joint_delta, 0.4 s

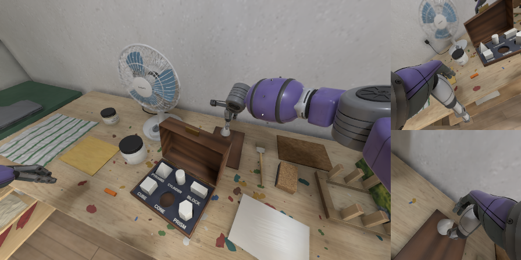R joints 105 25 -107 67 -123 55 -107, 665 -150 231, 0 0 -100, 97 -23 0, 46, tips 15 16 124, 24 77 125, 7 77 125, -10 40 66. L joints 25 141 -59 137 66 14 33, 272 389 325, 0 0 -100, -96 29 0, 96, tips 15 12 123, 21 -106 124, 4 -106 125, -13 -107 122. Torso joints 483. Base. Head 0 43. Camera 142 0 671, 73 0 -68, 0 -100 0

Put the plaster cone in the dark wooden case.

R475490494476481476511501t500500500i500500500r500501500 B500500500
